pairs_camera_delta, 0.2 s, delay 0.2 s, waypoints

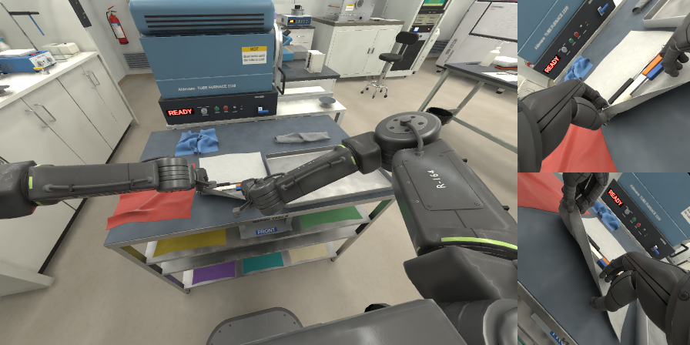R -37 90 590, -6 60 80, -38 -75 53, 37, tips 13 15 105, 18 64 105, 3 65 105, -10 63 102, -23 65 92. L -180 57 571, 0 69 72, 6 72 -69, 0, tips 13 -38 102, 18 -49 105, 3 -46 104, -11 -44 102, -23 -46 92. Base. Camera 504, 0 -69 -72

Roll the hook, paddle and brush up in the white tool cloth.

R: position x=+0 y=-2 z=+4 rotation rx=-0.5 ry=+0.7 rz=+0.0 grip=-7 thumb thumb_x=+0 thumb_y=+5 thumb_z=-1 index index_x=+0 index_y=-4 index_z=+0 middle middle_x=+0 middle_y=-3 middle_z=+0 ring ring_x=+0 ring_y=-3 ring_z=+0 little little_x=+0 little_y=-3 little_z=+0 | L: position x=+0 y=+1 z=+1 grip=+1 thumb thumb_x=+1 thumb_y=-10 thumb_z=-5 index index_x=-1 index_y=+8 index_z=-3 middle middle_x=+0 middle_y=+1 middle_z=-1 ring ring_x=+0 ring_y=+0 ring_z=+0 little little_x=+0 little_y=+1 little_z=+0 | base forward=+0 left=+0 turn_left=+0.0
